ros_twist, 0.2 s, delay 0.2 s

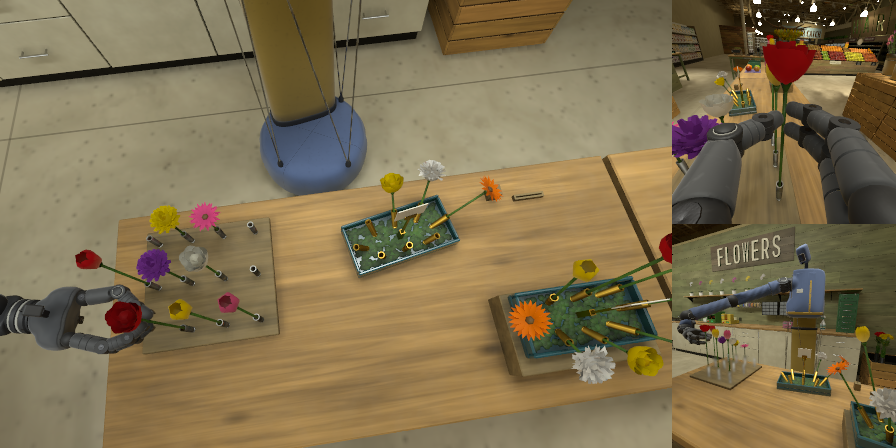R 857 -541 1024, 34 93 -15, 94 -35 -1, 0, tips 0 -12 177, 15 11 178, -15 10 179. Base. Camera 1036 -212 1711, -33 10 -94, 32 95 -1

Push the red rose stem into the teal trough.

twist: {linear: {x: 0.001, y: 0.000, z: 0.063}, angular: {x: 0.00, y: 0.00, z: 0.00}}
gripper: {position: 0.000}
thumb: {thumb_x: 0.000, thumb_y: 0.000, thumb_z: 0.000}
index: {index_x: 0.000, index_y: 0.000, index_z: 0.000}
middle: {middle_x: 0.000, middle_y: 0.000, middle_z: 0.000}
cmd_vel: {linear: {x: 0.000, y: 0.000}, angular: {z: 0.00}}
